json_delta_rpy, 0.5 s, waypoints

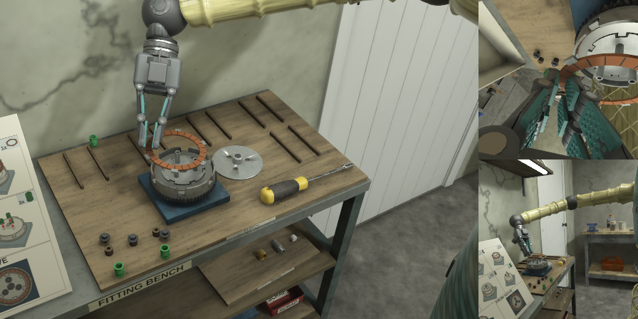R 753 26 152, -47 49 -73, -61 -78 -13, 11. Base. Camera 105 406 747, 56 -52 -65, -64 -77 6

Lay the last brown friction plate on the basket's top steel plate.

{"arm": {"position": {"x": -5.9, "y": -9.5, "z": -26.6}, "rotation": {"roll": 0.0, "pitch": 0.1, "yaw": -0.1}, "grip": 0.06}, "base": {"forward": -0.4, "left": 0.0, "turn_left": 0.0}}
